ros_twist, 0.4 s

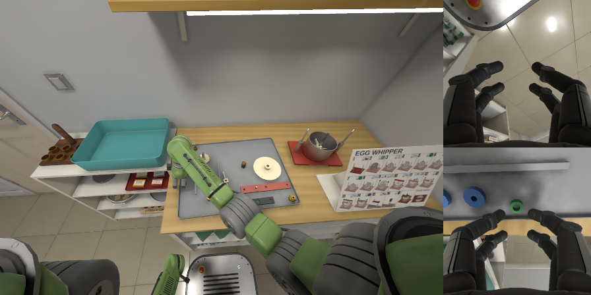R 475 174 902, -1 20 -98, -100 -5 0, 32, tips 18 -24 147, 18 23 147, -18 24 147, -18 -24 147. L 130 256 508, -9 24 -97, -83 51 21, 40, tips 18 28 147, 18 -28 147, -18 -28 147, -18 28 147. Base. Camera 108 -4 1582, 64 -4 -77, -7 -100 0

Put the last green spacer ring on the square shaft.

right_twist: {linear: {x: 0.000, y: 0.000, z: -0.043}, angular: {x: 0.00, y: 0.00, z: 0.00}}
right_gripper: {position: 0.032}
right_thumb: {thumb_x: 0.000, thumb_y: 0.000, thumb_z: 0.000}
right_index: {index_x: 0.000, index_y: 0.000, index_z: 0.000}
right_middle: {middle_x: 0.000, middle_y: 0.000, middle_z: 0.000}
right_ring: {ring_x: 0.000, ring_y: 0.000, ring_z: 0.000}
left_twist: {linear: {x: 0.000, y: 0.000, z: 0.000}, angular: {x: 0.00, y: 0.00, z: 0.00}}
left_gripper: {position: 0.040}
left_thumb: {thumb_x: 0.000, thumb_y: 0.000, thumb_z: 0.000}
left_index: {index_x: 0.000, index_y: 0.000, index_z: 0.000}
left_middle: {middle_x: 0.000, middle_y: 0.000, middle_z: 0.000}
left_ring: {ring_x: 0.000, ring_y: 0.000, ring_z: 0.000}
cmd_vel: {linear: {x: 0.000, y: 0.000}, angular: {z: 0.000}}
